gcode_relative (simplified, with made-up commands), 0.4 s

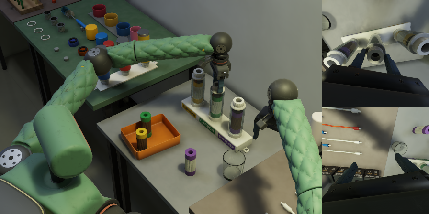R 591 -453 233, 0 0 -100, 0 100 0, 110. L 879 -86 128, 0 0 -100, 68 73 0, 54. Camera -467 -785 1292, 61 45 -65, 58 -81 -2

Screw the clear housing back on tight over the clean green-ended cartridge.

T1 G91 G1 X0.3 Y-0.1 Z-0.2
T2 G91 G1 X0.2 Y-0.2 Z-0.1 A0.1 B0.0 C23.2 S53.9
